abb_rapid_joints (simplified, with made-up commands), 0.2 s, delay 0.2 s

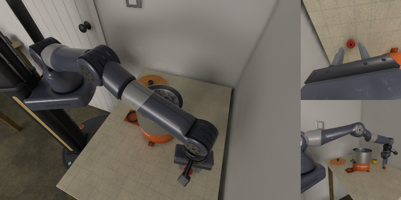R joints 38 84 17 0 79 -113, 603 -422 56, 1 0 -100, -96 26 -1, 46. Torso joints 524. Camera 493 -596 621, -2 67 -74, 100 -4 -6
MoveAbsJ [38.0,83.5,16.9,0.4,78.9,-112.9], v10, fine, tool0;
g_MoveTo 45.9;
Set_torso [524.2];

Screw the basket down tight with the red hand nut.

MoveAbsJ [37.7,86.9,15.4,0.0,77.0,-121.5], v80, fine, tool0;
g_MoveTo 5.8;
